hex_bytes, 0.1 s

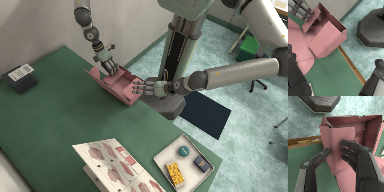R -149 716 632, 36 90 -25, 73 -44 -53, 27, tips 0 -24 145, 23 20 146, 0 21 146, -23 21 146. L 77 684 478, -50 76 41, 86 48 17, 126, tips 0 102 125, 23 -103 128, 0 -101 130, -23 -103 128. Base. Camera 1577, 6 84 54, 100 -7 0

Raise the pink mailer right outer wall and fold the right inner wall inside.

800800800800800800CEA80080080080080080080080080080080080078F84880C8B48C06CB000800800800800800800800800800800800800800800800
